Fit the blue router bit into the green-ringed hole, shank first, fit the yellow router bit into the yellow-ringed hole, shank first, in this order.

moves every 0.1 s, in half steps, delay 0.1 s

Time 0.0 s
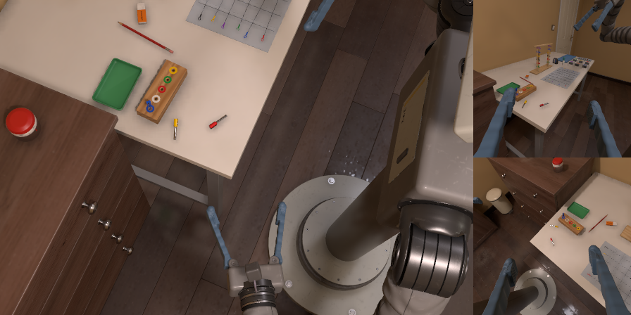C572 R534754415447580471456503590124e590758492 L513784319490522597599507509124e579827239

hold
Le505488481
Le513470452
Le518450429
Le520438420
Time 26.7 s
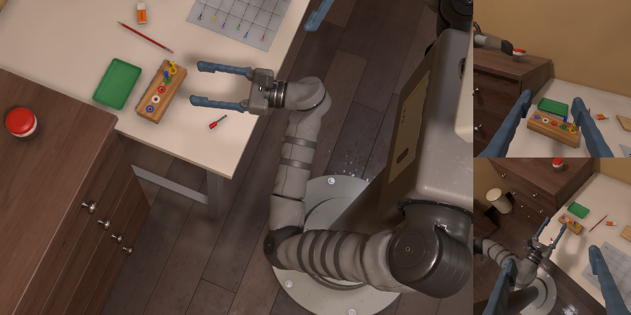C572 R534754415447580471456503590124e590758492 L486810396402510517517499598070e537824305

hold
hold
hold
hold
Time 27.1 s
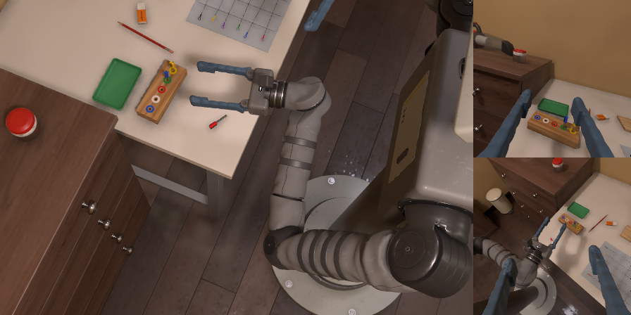C572 R534754415447580471456503590124e590758492 L486810396402509517517499599070e537824305

hold
hold
hold
hold
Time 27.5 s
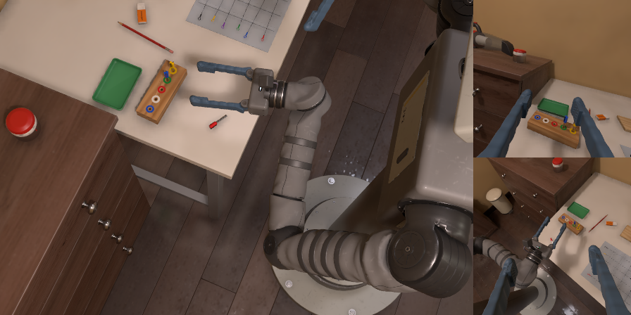C572 R534754415447580471456503590124e590758492 L486810396402509517517499599070e537824305

done
